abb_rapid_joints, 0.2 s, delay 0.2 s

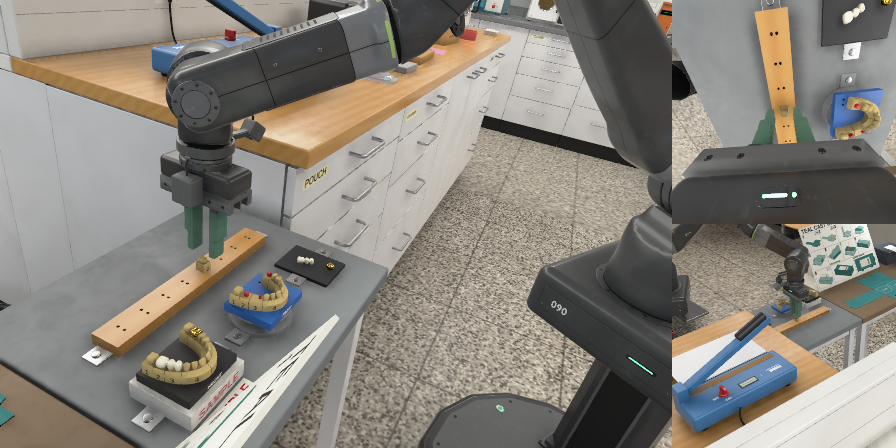R joints 25 62 53 0 66 -55, 631 -345 58, 0 0 -100, -50 87 0, 26. Torso joints 410. Camera 826 195 429, -53 -69 -49, -83 53 14
MoveAbsJ [25.5,61.9,52.6,-0.1,65.7,-55.4], vmax, fine, tool0;
g_MoveTo 25.9;
Set_torso [409.9];

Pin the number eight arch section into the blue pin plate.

MoveAbsJ [25.4,63.6,52.9,-0.1,63.6,-55.5], vmax, fine, tool0;
